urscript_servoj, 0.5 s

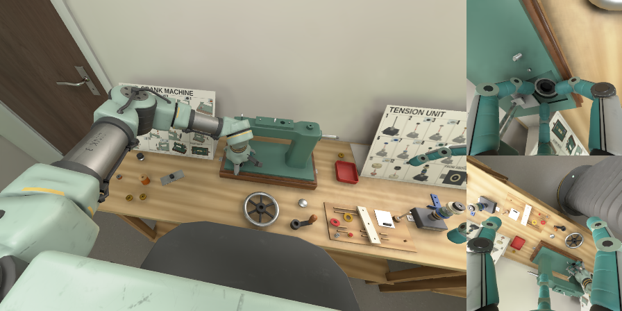R joints 103 75 -70 132 -122 144 95, 303 -351 398, 0 0 -100, 0 100 0, 142, tips 0 -82 147, 71 41 147, -71 41 147. L joints 82 17 -113 87 -133 72 -118, 550 66 67, 24 1 -97, -97 -1 -24, 36, tips 0 27 132, 21 -13 133, -23 -13 133. Torso joints 463. Base. Head 10 52. Camera 100 11 692, 61 11 -79, 17 -99 0
servoj([1.7891, 1.3104, -1.2169, 2.3057, -2.1266, 2.5166, 1.6624]) # right
rq_move(0) # right
set_thumb([0.000, -0.082, 0.147]) # right
set_index([0.071, 0.041, 0.147]) # right
set_middle([-0.071, 0.041, 0.147]) # right
servoj([1.4238, 0.2940, -1.9791, 1.5258, -2.3266, 1.2581, -2.0609]) # left
rq_move(190) # left
set_thumb([0.000, 0.027, 0.132]) # left
set_index([0.021, -0.013, 0.133]) # left
set_middle([-0.023, -0.013, 0.133]) # left
set_torso([0.463])
set_base([0.000, 0.000, 0.0000])
set_head([0.1694, 0.9033])

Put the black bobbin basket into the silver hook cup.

servoj([1.4635, 0.3138, -1.9804, 1.6102, -2.3355, 1.2952, -2.0246]) # left
rq_move(181) # left
set_thumb([0.000, 0.030, 0.134]) # left
set_index([0.024, -0.014, 0.133]) # left
set_middle([-0.024, -0.014, 0.133]) # left
set_base([0.000, 0.000, 0.0003])
